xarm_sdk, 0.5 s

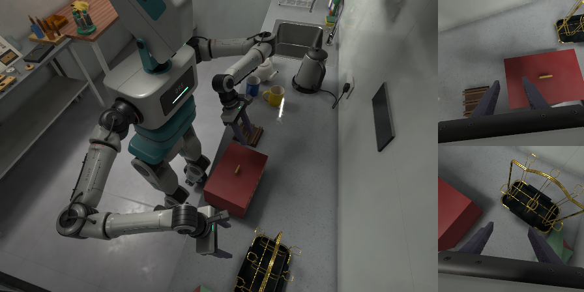R 527 -330 163, 37 22 -90, 50 -87 -1, 86. L 412 55 228, 42 1 -91, 4 -100 1, 56. Base. Camera 611 -519 1000, -29 50 -81, 87 48 -1
right.set_servo_cartesian([526.7, -329.8, 163.1, -179.5, -25.8, 29.8])
right.set_gripper_position(574)
left.set_servo_cartesian([412.5, 55.2, 227.6, 179.4, -25.1, 2.6])
left.set_gripper_position(373)
base.move(0.0, 0.0, 0.0)

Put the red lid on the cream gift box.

right.set_servo_cartesian([526.8, -330.0, 163.0, -179.5, -25.7, 29.8])
left.set_servo_cartesian([410.4, 66.7, 229.5, 179.8, -24.9, 2.6])
